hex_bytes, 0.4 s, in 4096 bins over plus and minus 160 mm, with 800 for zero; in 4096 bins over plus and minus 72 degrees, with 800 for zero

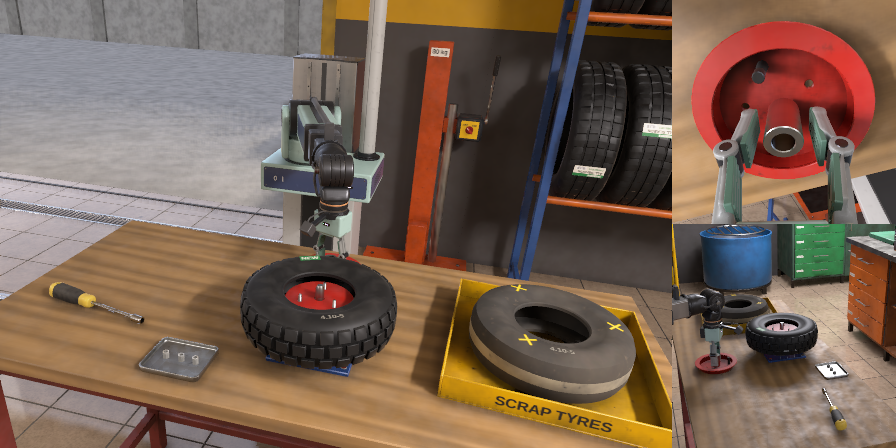R 17 556 1075, 0 100 0, -84 0 55, 44. Base. Camera 586, 2 39 92, 100 -5 0

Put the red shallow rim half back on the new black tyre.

800800800800800800F42800800800
